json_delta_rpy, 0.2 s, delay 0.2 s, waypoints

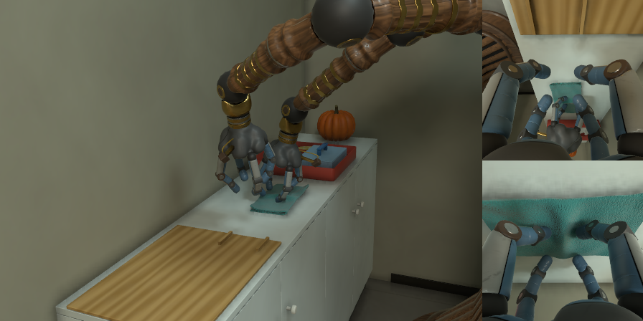R 686 92 789, 26 0 -97, 67 72 18, 58, tips 0 -38 179, 41 2 179, 0 39 179, -41 0 179. L 647 357 913, 0 -26 -97, 70 69 -18, 60, tips 0 39 179, 40 0 179, 0 -40 179, -40 0 179. Base. Camera 56 1579 1391, 43 -85 -29, -90 -44 -4

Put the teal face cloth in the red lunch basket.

{"right": {"position": {"x": -1.9, "y": 0.9, "z": -2.8}, "rotation": {"roll": 0.2, "pitch": -0.7, "yaw": 0.0}, "grip": 0.25, "thumb": {"thumb_x": 0.0, "thumb_y": 4.5, "thumb_z": -0.1}, "index": {"index_x": -4.5, "index_y": -2.0, "index_z": -0.1}, "middle": {"middle_x": 0.0, "middle_y": -5.0, "middle_z": 0.0}, "ring": {"ring_x": 5.0, "ring_y": 0.0, "ring_z": 0.0}}, "left": {"position": {"x": 0.2, "y": 0.1, "z": -0.2}, "rotation": {"roll": 0.1, "pitch": 0.1, "yaw": 0.0}, "index": {"index_x": -0.1, "index_y": 0.0, "index_z": 0.1}, "middle": {"middle_x": 0.1, "middle_y": -0.4, "middle_z": 0.0}, "ring": {"ring_x": -0.8, "ring_y": 0.2, "ring_z": 0.3}}, "base": {"forward": 0.0, "left": 0.5, "turn_left": 0.0}}
